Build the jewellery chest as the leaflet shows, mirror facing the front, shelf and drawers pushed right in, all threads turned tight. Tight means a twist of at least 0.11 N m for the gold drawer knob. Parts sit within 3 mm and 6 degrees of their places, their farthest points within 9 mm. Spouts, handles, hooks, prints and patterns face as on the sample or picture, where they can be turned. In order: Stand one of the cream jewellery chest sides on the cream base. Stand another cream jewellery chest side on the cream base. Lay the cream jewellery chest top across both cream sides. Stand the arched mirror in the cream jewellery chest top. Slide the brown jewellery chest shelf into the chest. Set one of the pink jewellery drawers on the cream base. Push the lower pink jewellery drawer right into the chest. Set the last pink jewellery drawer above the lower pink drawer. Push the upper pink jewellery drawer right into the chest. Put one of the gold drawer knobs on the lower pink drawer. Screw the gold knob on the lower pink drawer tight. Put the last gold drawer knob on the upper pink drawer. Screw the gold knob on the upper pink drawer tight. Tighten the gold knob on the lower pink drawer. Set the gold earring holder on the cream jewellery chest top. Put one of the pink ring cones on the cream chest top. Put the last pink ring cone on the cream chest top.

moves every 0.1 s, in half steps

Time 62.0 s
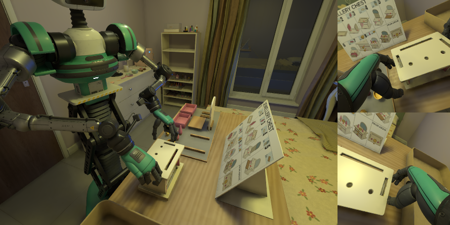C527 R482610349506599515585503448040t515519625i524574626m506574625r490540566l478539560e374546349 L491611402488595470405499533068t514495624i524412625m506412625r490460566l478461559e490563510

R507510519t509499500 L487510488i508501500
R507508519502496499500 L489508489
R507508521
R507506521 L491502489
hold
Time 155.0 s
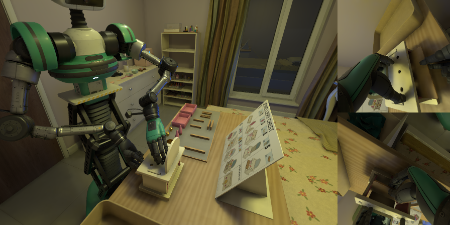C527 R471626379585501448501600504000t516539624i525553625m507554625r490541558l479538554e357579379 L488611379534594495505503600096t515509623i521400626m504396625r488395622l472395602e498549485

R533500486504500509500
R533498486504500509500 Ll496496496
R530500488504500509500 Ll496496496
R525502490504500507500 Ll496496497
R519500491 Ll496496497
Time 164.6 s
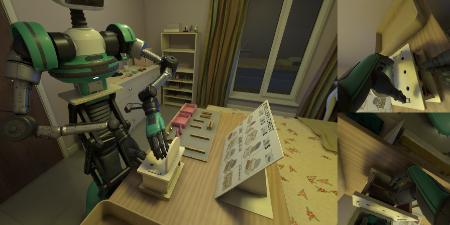C527 R473626380585509448494600507014t515532624i524561625m506562625r490541562l479539559e361579378 L488604379534594496505503600096t515510623i521398625m504396625r488395622l471395602e500546486

R450494530r500500502l500500501 Ll499498497
R465494523r500500502l500500501 Ll499498497
R480498513 Ll499499498
Rr500500502 Ll500501500
Rr499500502 Ll501501501
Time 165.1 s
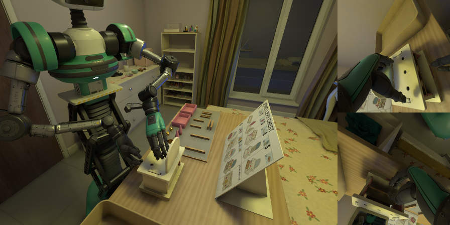C527 R466625384585509448494600507014t515532624i524561625m506562625r491541564l478539560e355578378 L488604379534594496505503600096t515510623i521396625m504396625r488395622l471397603e500546486

hold
Rr500500501
hold
R498500499
R498500501
hold
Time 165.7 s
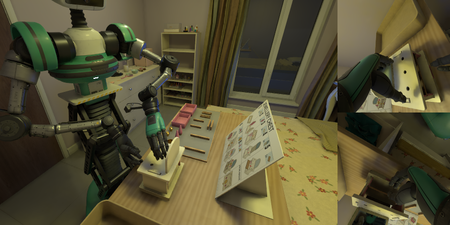C527 R466625384585509448494600507014t515532624i524561625m506562625r490540566l478539560e355578378 L488604379534594496505503600096t515510623i521396625m504396625r488395622l472397603e500546486

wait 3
Li501500500m501499500r500507501l500502501
Lt500501500i502499500r500538495l502521507
Lt500502500i502498500m502498500r501558473l505551498
Lm502498500r502551448l507560470
Li501499500l505539452
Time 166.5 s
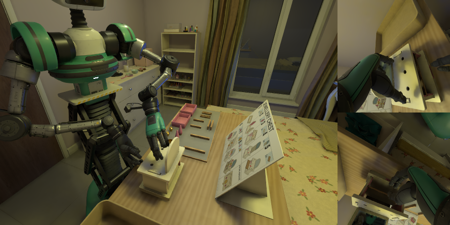C527 R466625384585509448494600507014t515532624i524561625m506562625r490540566l478539560e355578378 L488604379534594496505503600096t515512623i523395625m506394625r489455594l477450599e500546486

Lr501506476l502512464
Lr501500494
Lr500500498l500499496
Lr500500498l500499497
Lr500500498l500499497
Lr500500498l500500498
Lr500500498
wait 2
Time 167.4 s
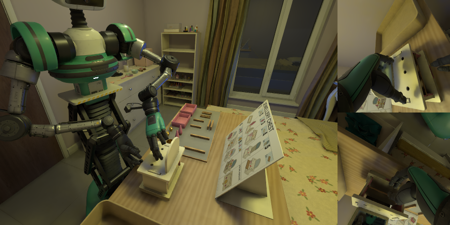C527 R466625384585509448494600507014t515532624i524561625m506562625r490540566l478539560e355578378 L488604379534594496505503600096t515512623i524394624m506394625r490460567l478461559e500546486

hold
hold
R488498492501500502500t500502500i500498500m500498500 L496500515498494499500t500490501i500508501m500506500
R471498486503500505500t501510497i499496499m500495498r500500499l501500499 L490502535498486501500t500484501i500514501m500511500
R447496473505500512500t500502500i500499500m500498500r500499500l501500500 L483506564496476505500t500485501i500514501m500512500
R431494464508500517500t500505499i499498500m500498499 L477508585495468509500t500488500i500511500m500512500
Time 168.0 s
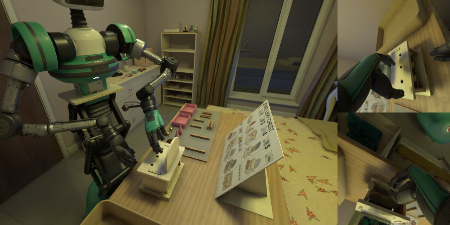C527 R460625381584514448490599509005t515538623i524559625m506558624r490540565l479539559e350575375 L486605386533594497496504600077t515498624i523408626m506404625r490460567l478461559e500548491

R418492457509502519500t501514495i499493498m500493497r500500498l500501498 L474510601494464509500t500487500i500511500m500512500
R413492453511502520500t500499500i499500500m500499500r500501500l500501500 L475510605494462509500t500486500i500510500m500512500e496516576
R415492454511500520500t501507498i500496499m500496499r500501499l500500499 L479510608495460511500t500487500i500511500m500512500e494508575
R423492456510500517500t499492503i501502501m500503502r500500502l500500501 L487510606495460511500t500490500i500512500m500512500
R441494467506500514500t500501500i500499500m500499500r499500500 L504510605495460511500t500491500i500512500m500512500
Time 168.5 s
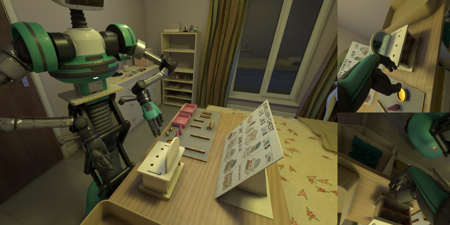C527 R437623369580533450472594519000t515541623i523556625m506556624r490540565l479539559e336559364 L480607415523597501459509591037t515478624i524427626m506425625r490460567l478461559e498551511

R460498479504502509500t499493502i500502501m500503501r500500501l500500501 L519512605495460511500t500498500i500506500m500511500
R482500491 L531512606497460512500t500498500i500505500m500505500
R495500496501500502500m500502501 L536510605497462512500t500498499i500503499
L537510606495462511500t501488497i499508498m500504498r500499498l500500499
L536510605495460511500t499500500i500501500m500501500r500499500l501500500
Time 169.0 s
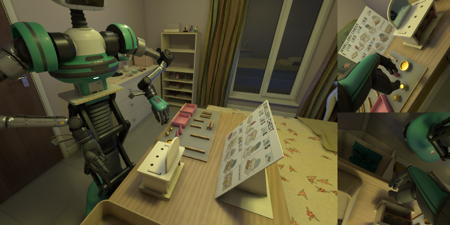C527 R434623367579537451469593520006t515536624i523557625m506558625r490540566l479539560e334553361 L488610442512599503430507571019t516469623i523437624m506434624r490460565l478461559e494544535

L538510604495460511500t500494499i500503500m500504499r500499499l501500499
L538512602495462511500t499504502i501497501m500499501r500500501l500500501
L542514603495462511500t500502501
L545518601495464509500
L549520601496472507500
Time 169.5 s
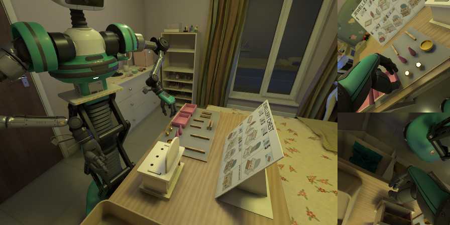C527 R434623367579537451469593520006t515536624i523557625m506558625r490540566l479539560e334553361 L497613466503600500411503546023t515472624i524434625m506434625r490460566l478461560e486527553

L552524599498482506500
L550528599499490504500
L546530591
L532526571
L520520547
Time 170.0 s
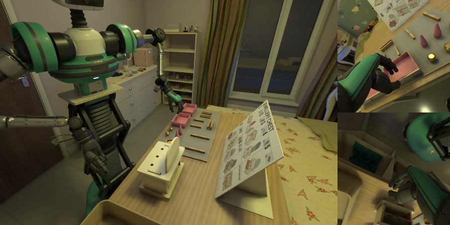C527 R434623367579537451469593520006t515536624i523557625m506558625r490540566l479539560e334553361 L508620489500600499408501538024t515472624i524434625m506434625r490460566l478461560e480513560

L510510524
hold
L500500500
hold
L500502500
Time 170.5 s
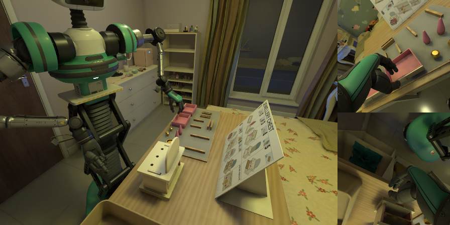C527 R434623367579537451469593520006t515536624i523557625m506558625r490540566l479539560e334553361 L510622492500600499408501538024t515472624i524434625m506434625r490460566l478461560e479512560

L501514498
L499528498
L499540498
L501544498499500502500
L501536498
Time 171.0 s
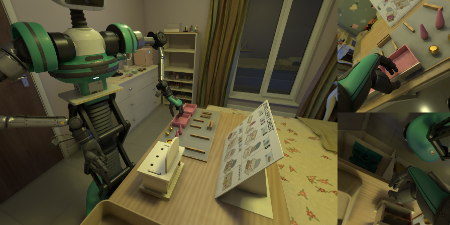C527 R434623367579537451469593520006t515536624i523557625m506558625r490540566l479539560e334553361 L510630491499600499408500538024t515472624i524434625m506434625r490460566l478461560e482518558

L500522500
hold
hold
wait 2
Lt500497500i500503500m500503500
Lt500494500i500505500m500505500
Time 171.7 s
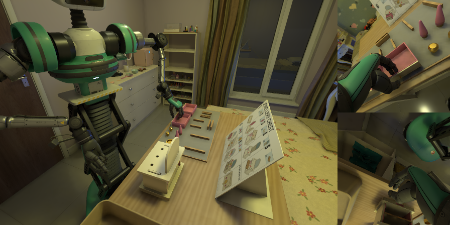C527 R434623367579537451469593520006t515536624i523557625m506558625r490540566l479539560e334553361 L510632491499600499408500538021t515471624i524436626m506435625r490460566l478461560e482520558

Li500506500m500505500
Lt500495500i500506500m500505500
Lt500495500i500506500m500505500
Lt500496500i500506500m500505500
Lt500495500i500506500m500505500
